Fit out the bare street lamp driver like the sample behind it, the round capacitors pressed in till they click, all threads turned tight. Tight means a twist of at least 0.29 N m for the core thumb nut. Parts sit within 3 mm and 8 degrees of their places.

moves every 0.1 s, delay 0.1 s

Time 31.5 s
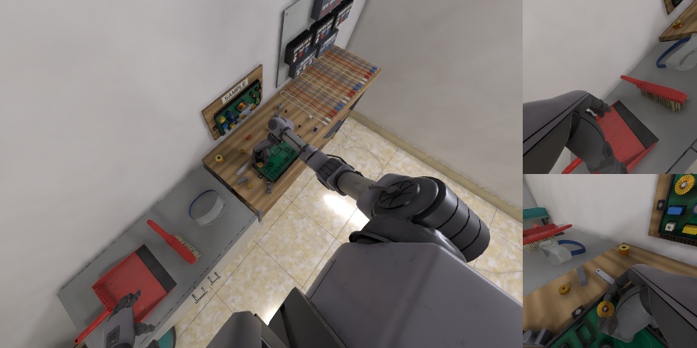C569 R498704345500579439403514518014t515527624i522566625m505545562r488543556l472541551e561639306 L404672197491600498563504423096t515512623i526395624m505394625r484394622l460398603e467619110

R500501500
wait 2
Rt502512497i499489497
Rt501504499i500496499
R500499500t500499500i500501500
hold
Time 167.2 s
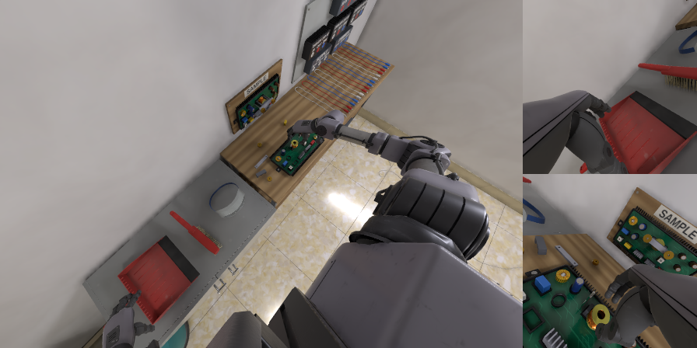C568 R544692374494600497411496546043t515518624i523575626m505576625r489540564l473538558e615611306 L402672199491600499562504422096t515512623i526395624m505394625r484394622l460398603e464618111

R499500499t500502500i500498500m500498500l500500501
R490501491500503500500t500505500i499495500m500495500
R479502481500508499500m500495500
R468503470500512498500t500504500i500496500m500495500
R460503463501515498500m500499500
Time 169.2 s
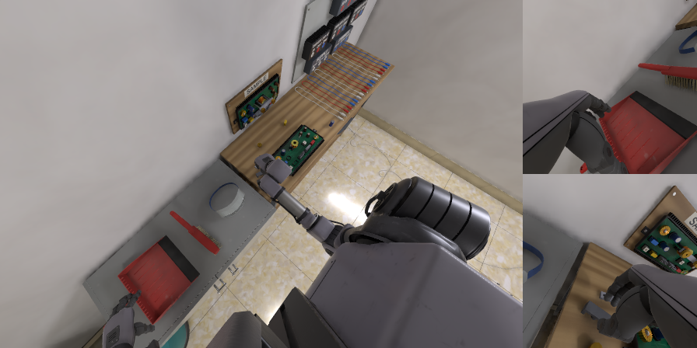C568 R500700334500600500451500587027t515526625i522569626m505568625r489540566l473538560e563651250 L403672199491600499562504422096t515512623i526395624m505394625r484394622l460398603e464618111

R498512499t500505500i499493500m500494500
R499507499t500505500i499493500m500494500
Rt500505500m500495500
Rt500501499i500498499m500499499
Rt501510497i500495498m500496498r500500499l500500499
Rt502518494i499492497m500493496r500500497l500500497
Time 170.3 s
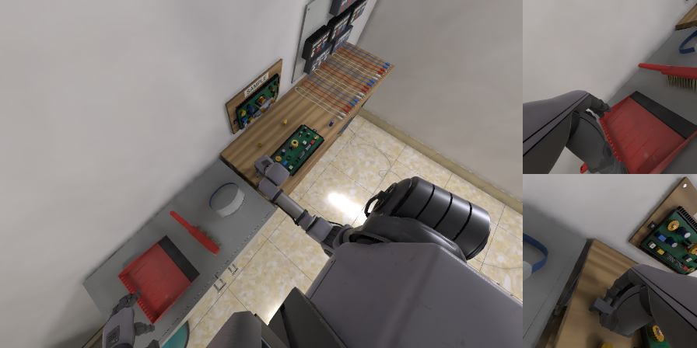C568 R499704334500600500451500587013t515533624i522561625m505561625r489540562l473538557e562651250 L402672199491600499562504422096t515512623i526395624m505394625r484394622l460398603e464618111

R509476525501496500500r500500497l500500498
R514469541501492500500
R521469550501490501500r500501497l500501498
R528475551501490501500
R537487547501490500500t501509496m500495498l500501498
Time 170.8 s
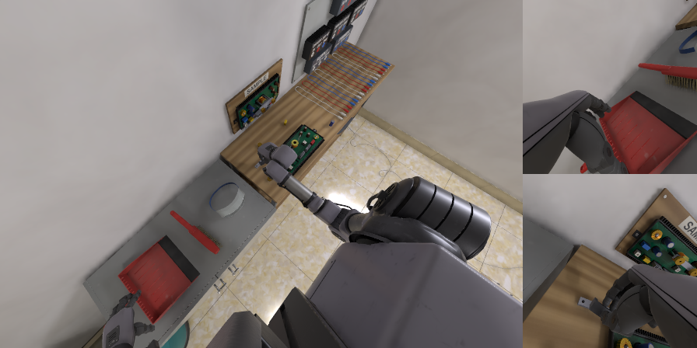C568 R505692349499600501443499582000t516545620i521554623m505554623r489540558l473538554e573650267 L402672200491600499562505422096t515512623i526395624m505394625r484394622l460398603e464618111

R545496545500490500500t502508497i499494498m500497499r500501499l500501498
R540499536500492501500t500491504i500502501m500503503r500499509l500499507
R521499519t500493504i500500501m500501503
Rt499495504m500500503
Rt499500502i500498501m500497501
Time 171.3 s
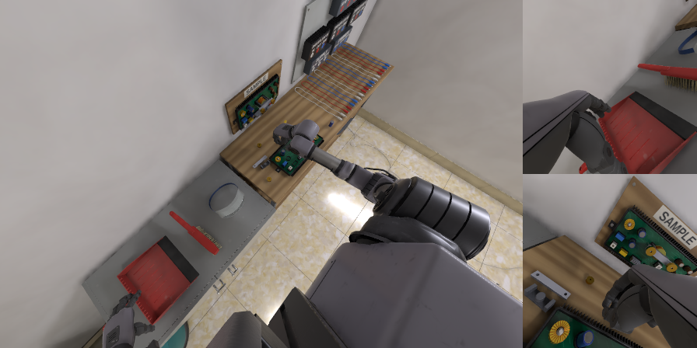C568 R523688368498600502431498573000t516541623i521556624m505554624r489540563l473538557e597636291 L403672200491600499562504422096t515512623i526395624m505394625r484394622l460398603e464618111

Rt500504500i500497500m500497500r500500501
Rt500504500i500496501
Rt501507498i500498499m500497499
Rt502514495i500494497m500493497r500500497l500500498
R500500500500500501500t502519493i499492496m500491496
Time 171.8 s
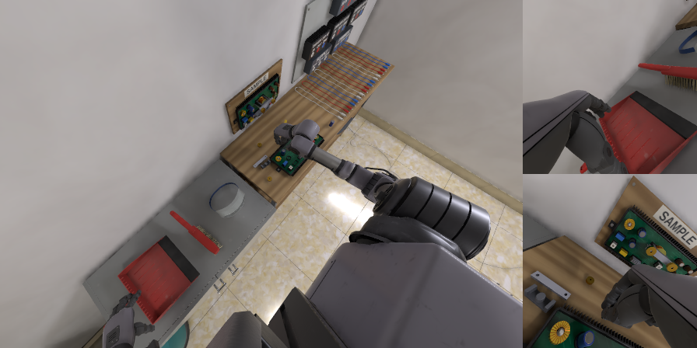C568 R523689368498600502432497573000t515542625i521553626m505551625r489540566l473538560e597636291 L402672199491600499562504422096t515512623i526395624m505394625r484394622l460398603e464618111

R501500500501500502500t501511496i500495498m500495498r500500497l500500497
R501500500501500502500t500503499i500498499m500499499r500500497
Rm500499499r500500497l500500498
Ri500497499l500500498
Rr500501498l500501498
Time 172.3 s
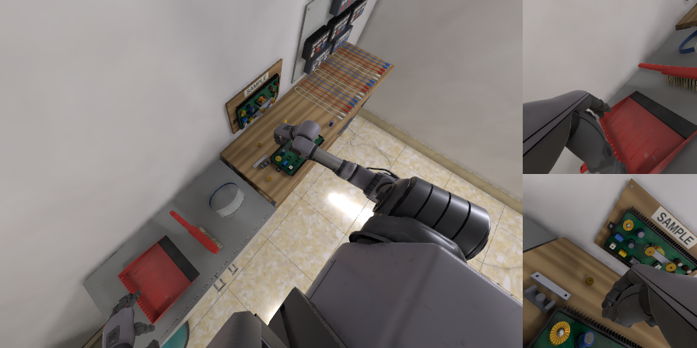C568 R523689368496600503432495573000t515543624i521554625m505550625r489540561l473538556e598635291 L402672199491600499562504422096t515512623i526395624m505394625r484394622l460398603e464618111

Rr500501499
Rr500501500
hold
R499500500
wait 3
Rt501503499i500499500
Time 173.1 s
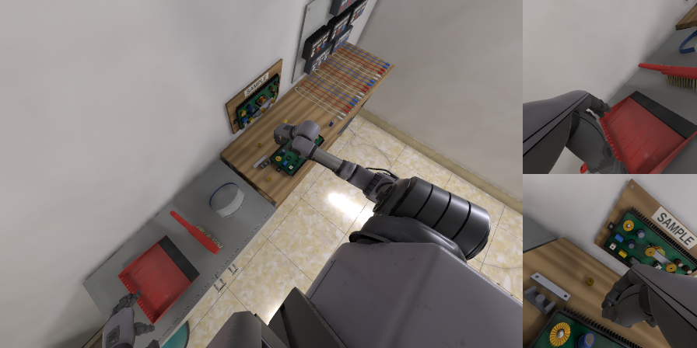C568 R523689368496600503432495573000t515543624i521554625m505550625r488541560l473539554e598635291 L403672199491600499562504422096t515512623i526395624m505394625r484394622l460398603e464618111

Rt500495501i501509502m500496496
Rt500479503i502522504m500488481r500500502l500500501
Rt497459502i503537502m500488462r500499504l500499502
Rt498454499i504537499m500495459r500499505l500499504
Rt501466497i503527496m500504470r500499504l500499504
Rt502479496i502517496
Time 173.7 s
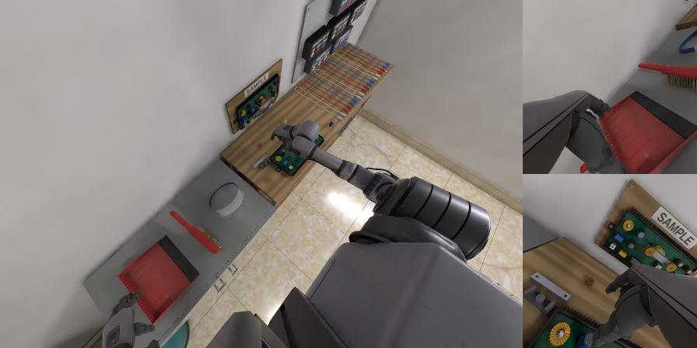C568 R523689368496600503432495573049t513502626i525593628m505539584r489540564l473538557e598635291 L402672199491600499562504422096t515512623i526395624m505394625r484394622l460398603e464618111

Rm500503495
Rm500501498
Rm500501499
hold
R500500499t500507502i500498501
R498501497500501501500t500511501i499494501
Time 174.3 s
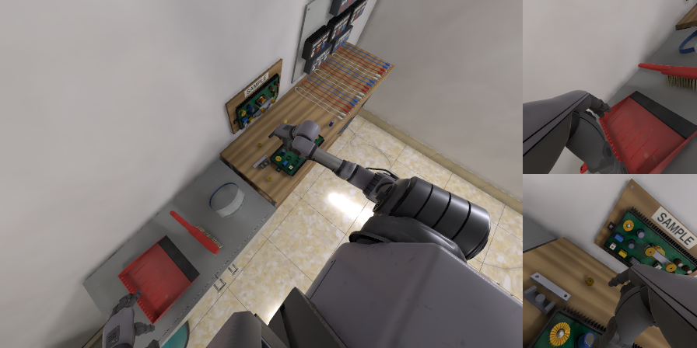C568 R523689368496600503432495573072t515488623i526605625m505543575r489540566l473537559e598635291 L402672199491600499562504422096t515512623i526395624m505394625r484394622l460398603e464618111

R497502495500503501500t500513501i499491501
R496502493500504501500t500512500i499490500
R495503492501505501500t500511500i499490500
R494503491501505501500t500511500i499490500
R494504491501505501500t500511500i499489500
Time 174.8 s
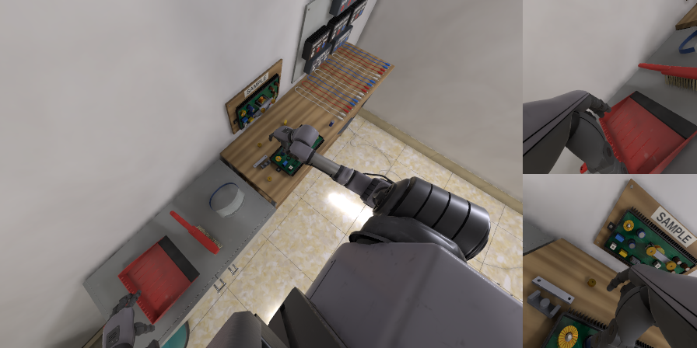C568 R521690365494600504437494577046t515506624i524591626m505544575r489540566l473537559e596638287 L403672199491600499562504422096t515512623i526395624m505394625r484394622l460398603e464618111

R495503492501505501500t500511500i499489500
R495503492501505502500t500510500i499489500
R495503491501505502500t500509500i499489500
R495504491500505501500t500507500i499489500
R495504491500505501500t500506500i500494500
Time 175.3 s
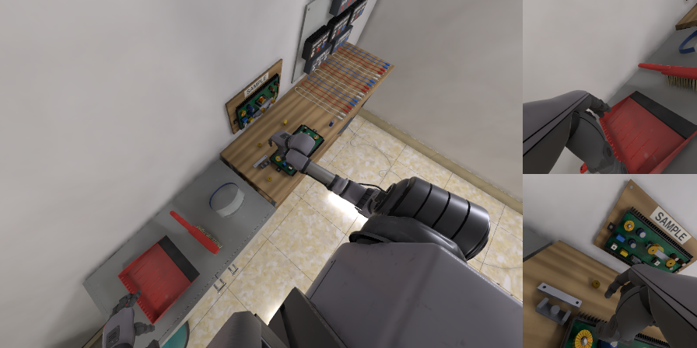C568 R518691360492600506444491582023t515521624i523574626m505544575r489540566l473537559e592642279 L402672199491600499562504422096t515512623i526395624m505394625r484394622l460398603e464618111

R494504491501505501500t500502500i500495500
R494504491501505501500i500499500
R494504491501505501500t500505499i499492498m500500499
R495503492501505501500t500502500i500499500
R495503491501505501500t500505499i499494499
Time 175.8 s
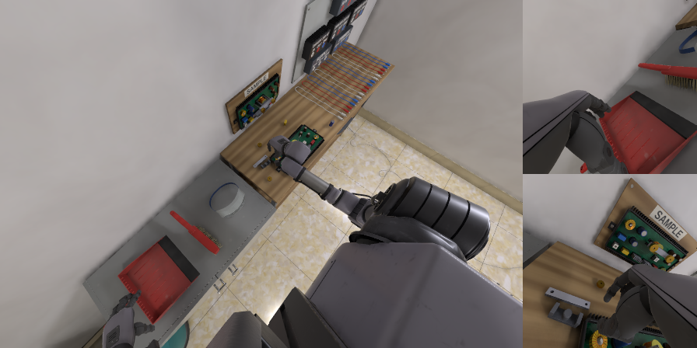C568 R515693356491599508452489587013t515526624i522565625m505544574r489540566l473537559e587646272 L402672199491600499562504422096t515512623i526395624m505394625r484394622l460398603e464618111

R495504491501505501500t499499500i500503501
R494504491501504501500t500499500i500502500m500500501
R494504491501505501500
R495503491501505501500i500501500
R495503491501505501500
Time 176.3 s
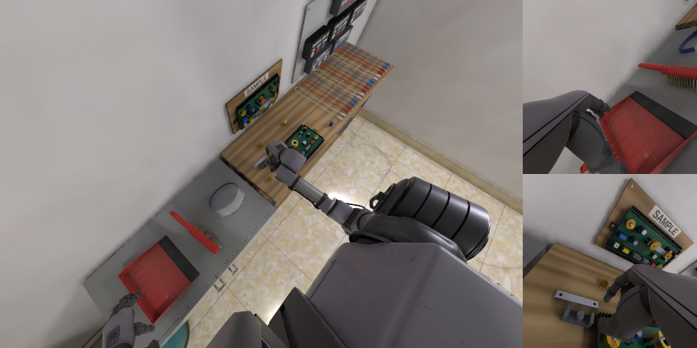C568 R512695351490599511460486591014t515527624i522567625m505543575r489540566l473537559e581649264 L402672199491600499562504422096t515512623i526395624m505394625r484394622l460398603e464618111

R495504492501505501500
R494504492501505501500
R494505493501504501500
R495507494501503501500
R497507497
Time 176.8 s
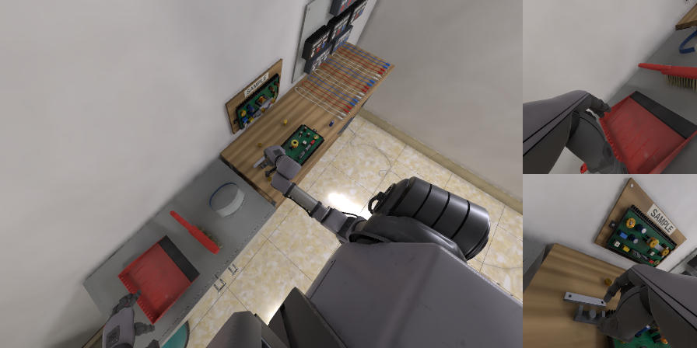C568 R509697347489599513468484593014t515526624i522567625m505544575r489540566l473537559e575650257 L402672199491600499562504422096t515512623i526395624m505394625r484394622l460398603e464618111

R498504499
R499501500
hold
hold
R500496500500501495500
R499492500499501489500
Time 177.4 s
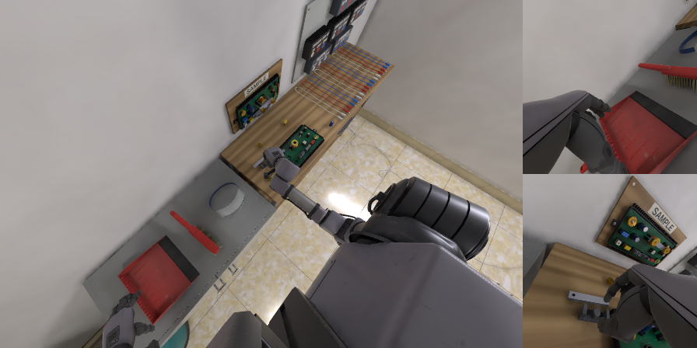C568 R508699347489598514469484594014t515526624i522567625m505544575r489540566l473537559e574650255 L402672199491600499562504422096t515512623i526395624m505394625r484394622l460398603e464618111

R497489501499501487500
R497490501499501488500
R499494500499500492500
hold
hold
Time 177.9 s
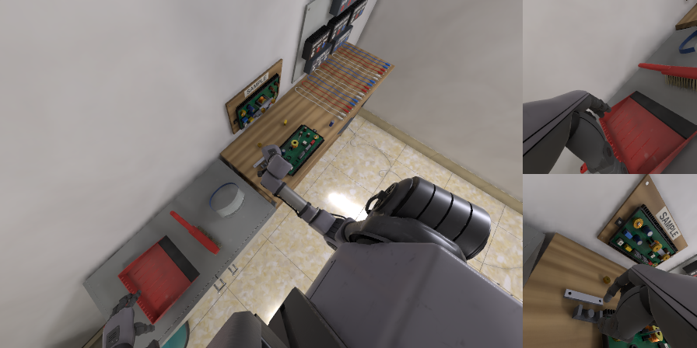C568 R508695347507599512468491594014t515526624i522567625m505544575r489540566l473537559e565651256 L402672199491600499562504422096t515512623i526395624m505394625r484394622l460398603e464618111

hold
B500501500
B500510500
B501523500
B501534500
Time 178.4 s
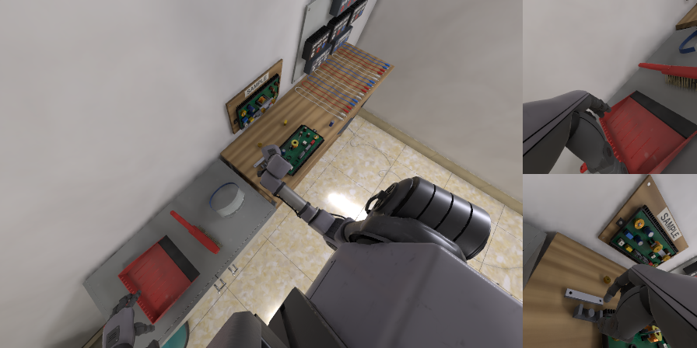C569 R508698342508599512466491594014t515526624i522567625m505544575r489540566l473537559e566655252 L404676193491600499563504423096t515512623i526395624m505394625r484394622l460398603e467622106

B501535500
B501525500
hold
hold
hold
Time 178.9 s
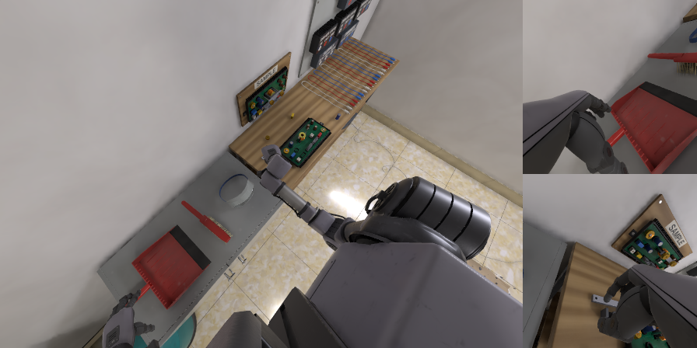C569 R511696347508599512468491594014t515526624i522567625m505544575r489540566l473537559e568652256 L405672200491600499562504422096t515512623i526395624m505394625r484394622l460398603e466619112

hold
hold
hold
hold
R503501505504500494500
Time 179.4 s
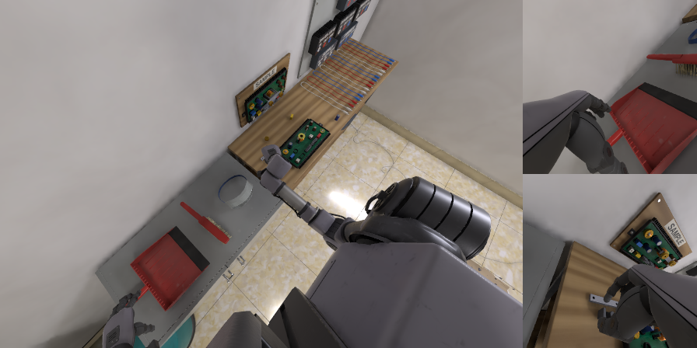C569 R511695347508599512468491594014t515526624i522567625m505544575r489540566l473537559e568652256 L405673200491600499562504422096t515512623i526395624m505394625r484394622l460398603e466619111

R505503510508501487500
R508506516513501480500
R509508518515501477500
R507508514511501482500
R504507508506500490500
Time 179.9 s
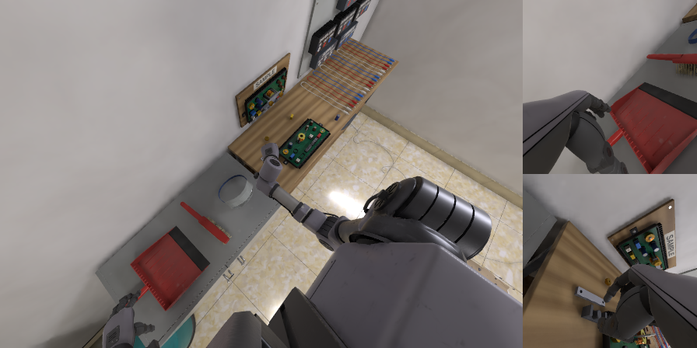C569 R516698354536589529466484593014t515526624i522567625m505544575r489540566l473537559e562652257 L405673200491600499562504422096t515512623i526395624m505394625r484394622l460398603e466619111

R502505503503500496500
R502502501
hold
hold
hold
hold
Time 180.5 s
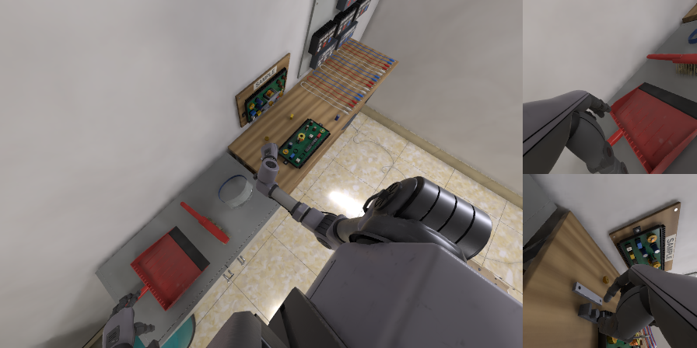C569 R517699356541586532465483592014t515526624i522567625m505544575r489540566l473537559e560652259 L405673200491600499562504422096t515512623i526395624m505394625r484394622l460398603e466619111

R502509501t500503500i500497500
R503517502500499500500t500504500i500496500
R504518503t500504500i500496500
R502512502t500504500i500495500
R501507501t500503500i500495500
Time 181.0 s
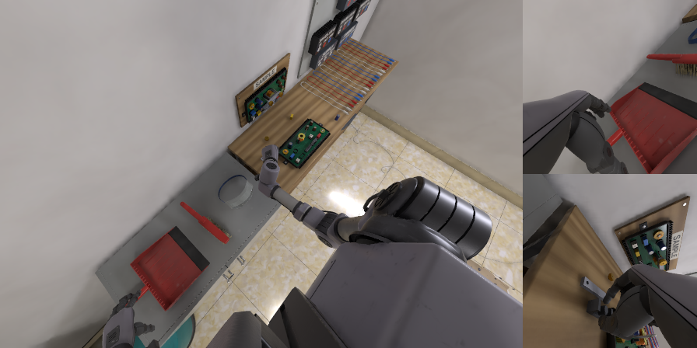C569 R518705357541585532464483592008t515530624i522563625m505544575r489540566l473537559e561652260 L405673200491600499562504422096t515512623i526395624m505394625r484394622l460398603e466619111

Rt500503500i500495500
Rt500503500i500495500
Rt500501500i500497499m500500499
R500500500t500507498i499492497m500500498r500500498l500500499
Rt501512496i499488495m500500497r500500497l500500497
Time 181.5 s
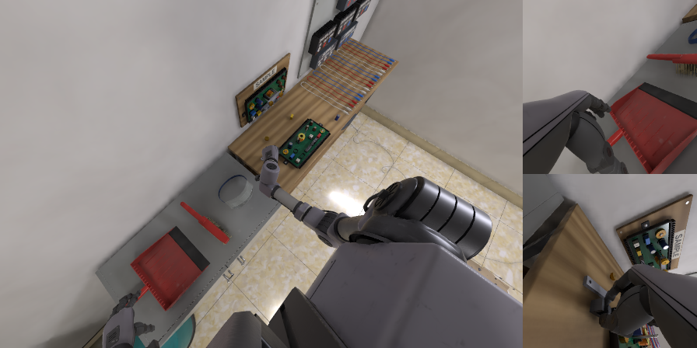C569 R518706357541586532464483592004t515532624i521559626m505544574r489540566l473537559e562652261 L405673200491600499562504422096t515512623i526395624m505394625r484394622l460398603e466619111

Rt502514496i499487495m500500497
Rt502514496i499487495m500500497r500500497
Rm500500497r500500497l500500498
R500498500500500501500t503513496i499487495m500500497l500500498
R498493500498500502500m500500497r500500497l500500498
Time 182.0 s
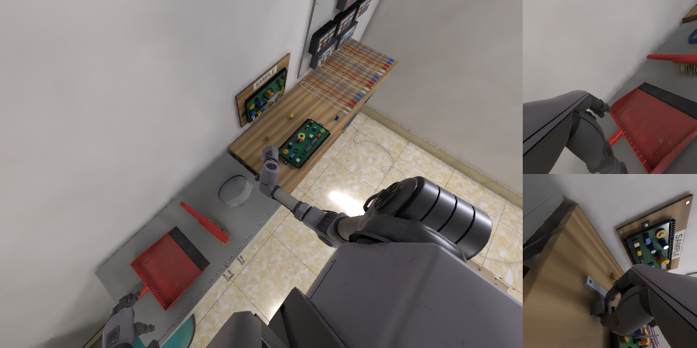C569 R518706357540586532464483592001t513534624i521557625m505544570r489540561l473537556e561652261 L405673200491600499562504422096t515512623i526395624m505394625r484394622l460398603e466619111

R496488501496501505500m500500497l500501498
R492484506488503516500t504513496m500500497r500501497l500501498
R488483512479505527500
R484485515474505533500m500500497l500501498
R481490515473505536500r500501499
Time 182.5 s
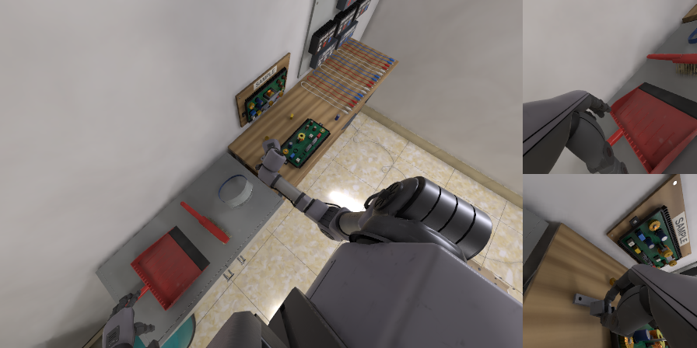C569 R513700359515598511472494596002t514534624i521557625m505544565r488541557l473538553e564652266 L405673200491600499562504422096t515512623i526395624m505394625r484394622l460398603e466619112

R480497514473505537500
R480501515473505539500m500501499r500501499l500501499
R480503515474505539500
R482504514476506537500
R487506511482505528500
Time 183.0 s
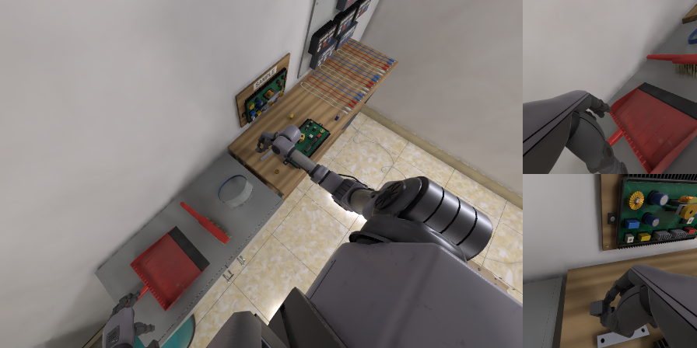C569 R500699365450581468474522594002t514534624i521557625m505545563r488542556l472540551e577646288 L405673200491600499562504422096t515512623i526395624m505394625r484394622l460398603e466619111

R493508507490504517500
R497507503495502508500
hold
hold
hold
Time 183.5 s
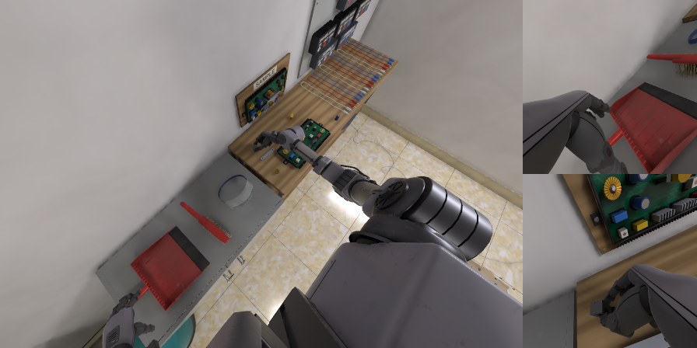C569 R497700367433563460472528592002t514534624i521557625m505545563r488542556l472540551e578642296 L405673200491600499562504422096t515512623i526395624m505394625r484394622l460398603e466619111

R500505500
R499508500
R499508500t505514496r500501500
R500506500
R501504500
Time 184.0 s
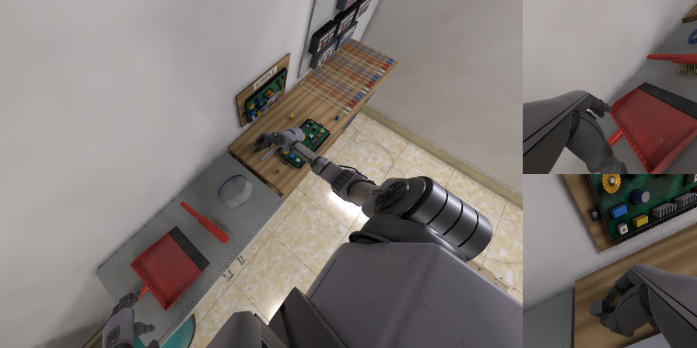C569 R496703367433563461473528592002t515534624i521557625m505545563r488542556l472540551e577643296 L405673200491600499562504422096t515512623i526395624m505394625r484394622l460398603e466619111

R500503500
hold
hold
hold
R500500499t501507498i499493498
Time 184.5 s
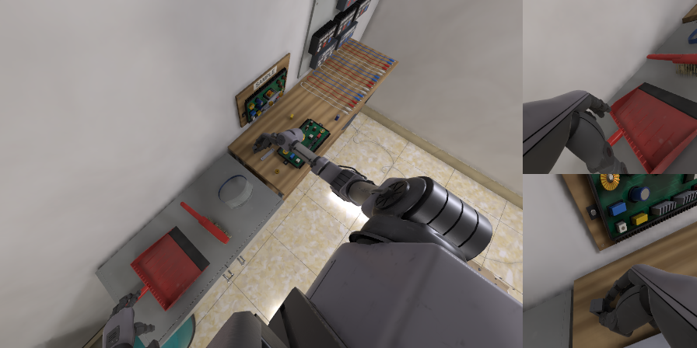C569 R496704367433563461473528592002t516534624i521558625m505545563r488543556l472540551e576643296 L405673200491600499562504422096t515512623i526395624m505394625r484394622l460398603e466619111

R500499500t499500500i500499500
R500499500t500499500i500501500
R500499500
R500499500t501499500i500501500
R500497500
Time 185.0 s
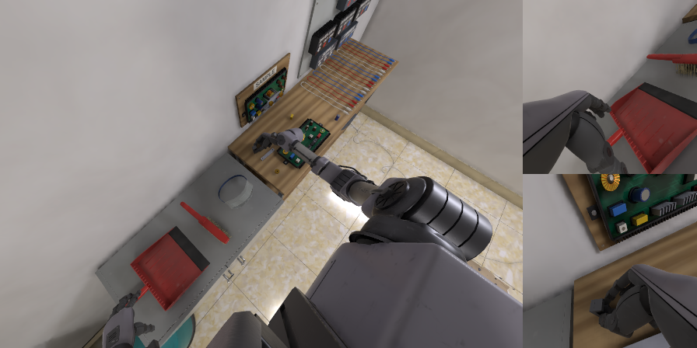C569 R496703367433563461473529592005t516532625i522560626m505545563r488543556l472540551e576643296 L405673200491600499562504422096t515512623i526395624m505394625r484394622l460398603e466619111

R500494500501501499500t500495500i500505500m500500501
R500490500503500496500t500492500i501508500m500499505r500498504l500499504
R499488498508499487500t499493500m500500506r500499505
R497486498514499477500t499496500m500500506r500499505l500499505
R496487497518499470500m500500506r500499506l500499505
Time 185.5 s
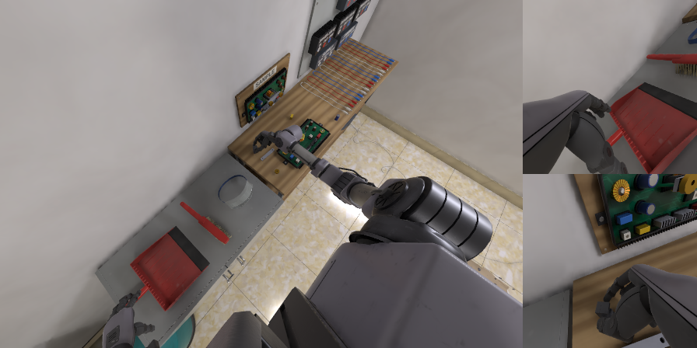C569 R497699367442574466476524594016t516525625i522567626m505544568r488541560l473539554e577644294 L405673200491600499562504422096t515512623i526395624m505394625r484394622l460398603e466619111

R496487497520499467500m500499505
R496489497521499466500r500499504l500499503
R496492496520499469500m500500502
R496498496513499478500
R497502498508500487500
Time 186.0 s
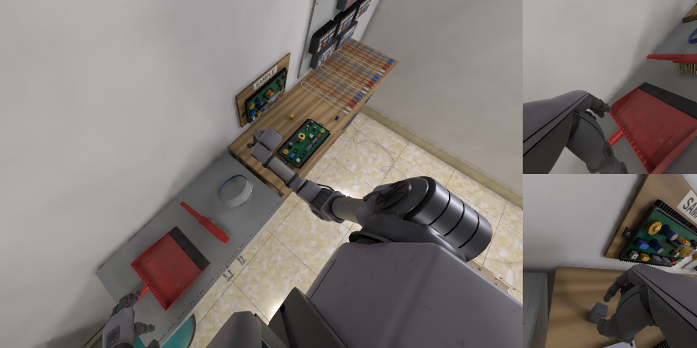C569 R497695367492600496482503598017t515524625i522568626m505543574r489540566l473538559e558650281 L405673200491600499562504422096t515512623i526395624m505394625r484394622l460398603e467619112

R499503500503500494500
hold
hold
R498509499500506500500t500503500i500497500
R497517499501511500500t500506500i499494500
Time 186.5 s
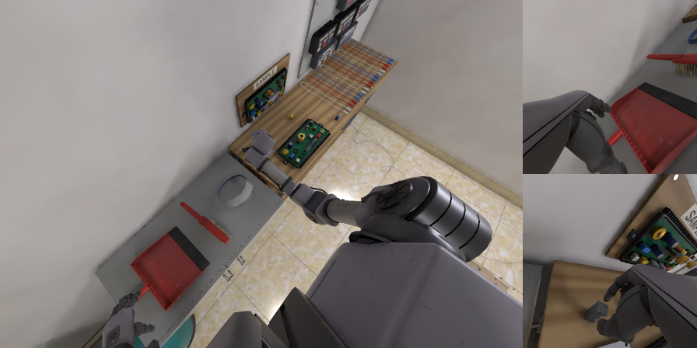C569 R497696367500600500483500599017t515524625i522568626m505544574r489540566l473538559e552650279 L405673200491600499562504422096t515512623i526395624m505394625r484394622l460398603e466619111

R496518499500509500500
R497513500t500505500i499494500
Rt500505500i499494500
R499502500t500505500i499494500
Rt500501499i500496499
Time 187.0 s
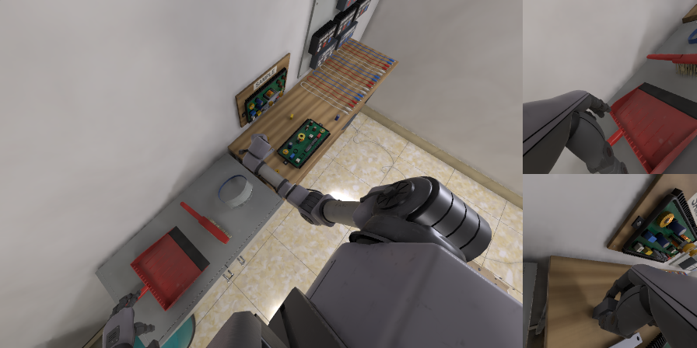C569 R496703367500600500493500600006t515531625i522560626m505544574r489540566l473538559e548649278 L405673200491600499562504422096t515512623i526395624m505394625r484394622l460398603e466619111

Rt501505498i500494497m500500499
Rt501510497i499490496m500500497r500500497l500500498
Rt502514496i499487495
Rt502514496m500500497r500500497l500500497
Rm500500497r500500497
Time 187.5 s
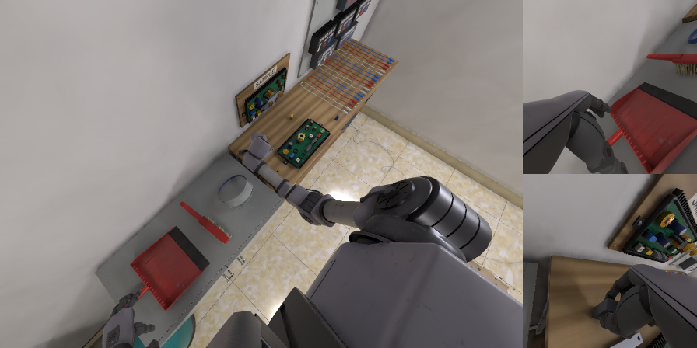C569 R495703367500600500493500600003t514533624i521557625m505544571r489540563l473538558e548649278 L405673200491600499562504422096t515512623i526395624m505394625r484394622l460398603e466619111

Rm500500497l500500498
R500499500m500500497r500500497l500500498
R501494500501502500500m500500497r500500497l500500498
R501489500501503500500
R499492499501504500500t503512496m500500497r500501497l500501498
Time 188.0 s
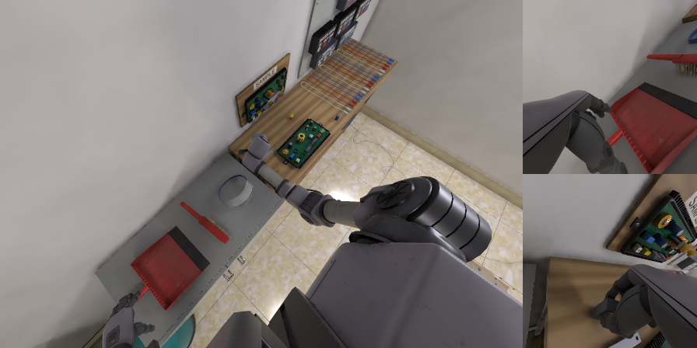C569 R496701367500600500495500600002t514533624i521557625m505544567r489540559l473538554e548649278 L405673200491600499562504422096t515512623i526395624m505394625r484394622l460398603e466619111

R498496499501504500500
R498499499501503500500t504513496i499487495m500500497l500501498
Rm500501498r500501499l500501498
hold
Rr500501499l500501499
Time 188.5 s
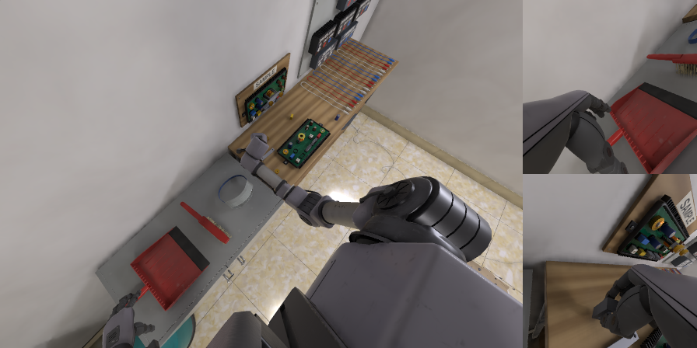C569 R495700366500600502500498600002t514533624i521557625m505544563r488542556l473539552e547649277 L405673200491600499562504422096t515512623i526395624m505394625r484394622l460398603e466619111

R500501500r500501499l500501499
R500504501
R501506501
R501506501
R501505500
R500504500
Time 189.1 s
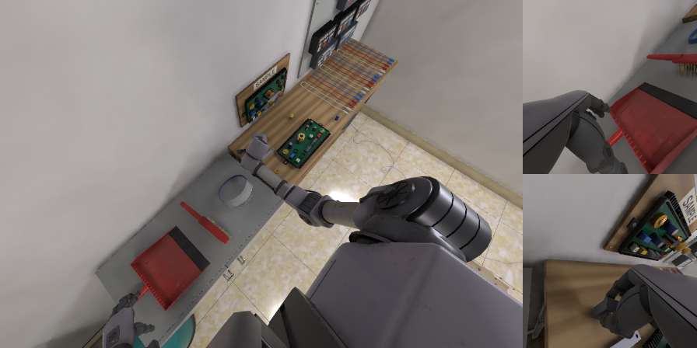C569 R495702366500600502500498600003t514533624i521557625m505545563r488543555l472540550e547649277 L405673200491600499562504422096t515512623i526395624m505394625r484394622l460398603e466619111

Rt503509498i499491497
R500501500t503505499i500494498r500500501l500500501
R500501500m500500501
Rr500499502
Rm500500502l500499501
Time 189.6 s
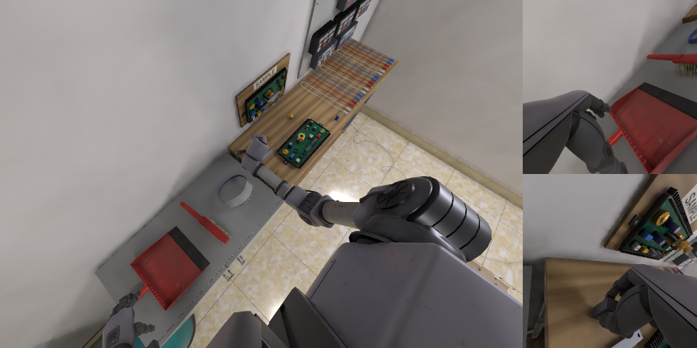C569 R495703367500600502500498600004t515533624i521557625m505545563r488543556l472540551e547649277 L405673200491600499562504422096t515512623i526395624m505394625r484394622l460398603e466619111

Rt501505499i500495499m500500501
R500500500t500502500i500498500m500500499r500501499l500500501
R500499500t500499500i500501500m500500499l500501499
Rl500501499
Rt500499500
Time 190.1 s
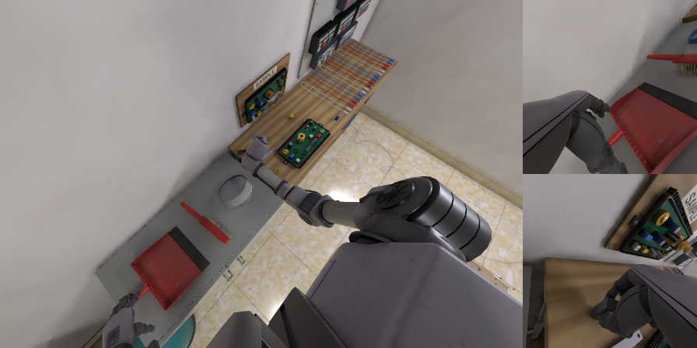C569 R495703367500600502500498600005t515532624i521559626m505545564r488543556l472540552e547649277 L405673200491600499562504422096t515512623i526395624m505394625r484394622l460398603e466619111

R500499500t500499500i500501500
R500497500t500497500i500503500
R503493500t501495500i501507500m500499503r500499503l500499502
R508489500t500496500m500499506r500499505l500499504
R526488502t500498500i500504500m500500506r500499505l500499504
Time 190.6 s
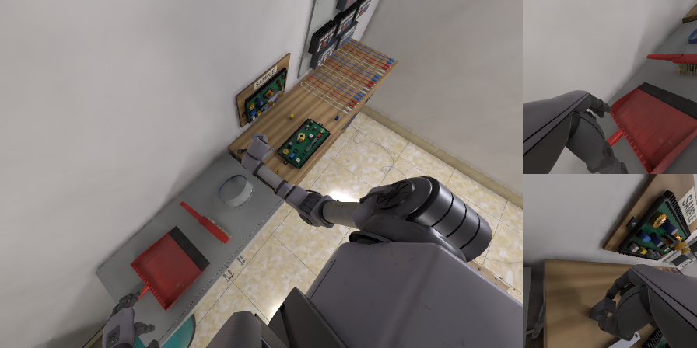C569 R496701366500600502499498600011t515528624i522564626m505544565r488542558l472540552e547649277 L405673200491600499562504422096t515512623i526395624m505394625r484394622l460398603e466619111

R542488503499500500500m500500506r500499505l500499505
R546490503m500500505r500499504l500499504
R536492502499500500500r500498504l500499504
R519496501m500500502l500499502
Rm500500501
